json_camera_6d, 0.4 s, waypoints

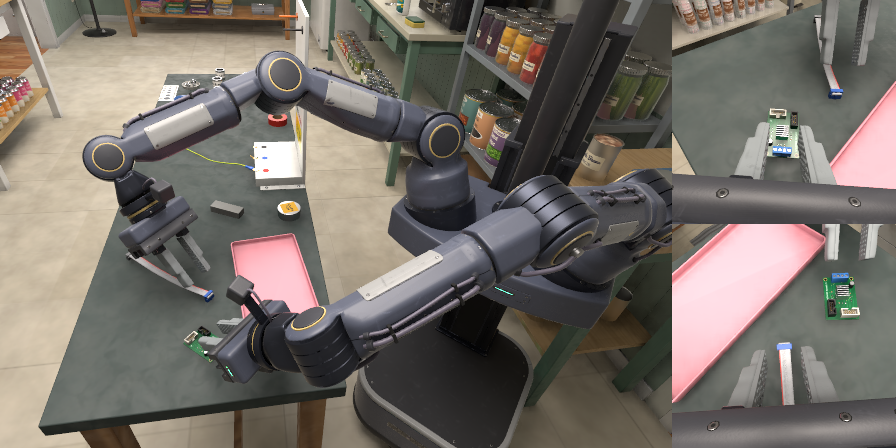R -243 83 713, 49 82 30, -47 53 -70, 31. L -177 166 621, -73 13 67, 54 -50 68, 26. Camera 584, 7 -77 -63
{"right": {"position": [-0.243, 0.083, 0.713], "rotation": [0.733, -0.201, -0.650, -0.475, 0.533, -0.700], "gripper": 0.031}, "left": {"position": [-0.177, 0.166, 0.621], "rotation": [-0.427, -0.855, -0.296, 0.539, -0.503, 0.676], "gripper": 0.026}}

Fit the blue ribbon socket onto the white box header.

{"right": {"position": [-0.230, 0.116, 0.729], "rotation": [0.728, -0.209, -0.653, -0.475, 0.533, -0.701], "gripper": 0.032}, "left": {"position": [-0.202, 0.179, 0.650], "rotation": [-0.427, -0.854, -0.296, 0.538, -0.503, 0.676], "gripper": 0.026}}
